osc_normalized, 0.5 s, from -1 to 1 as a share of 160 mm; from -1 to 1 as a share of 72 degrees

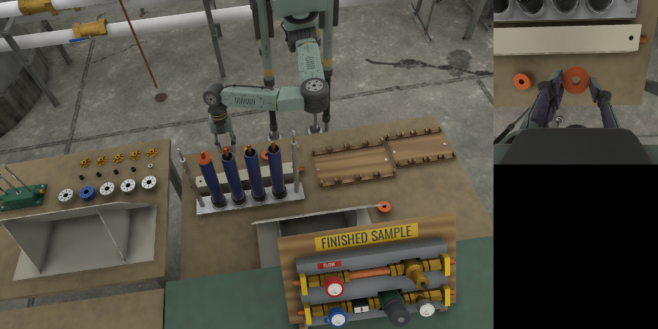R 542 -367 803, 24 0 -97, -3 -100 0, 44. Base. Camera 1563 -223 2007, -61 -5 -79, 10 99 -13

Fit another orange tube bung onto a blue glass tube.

[0.302, 0.055, 0.681, -0.006, -0.005, -0.076, 0.40, 0.000, 0.000, 0.000]
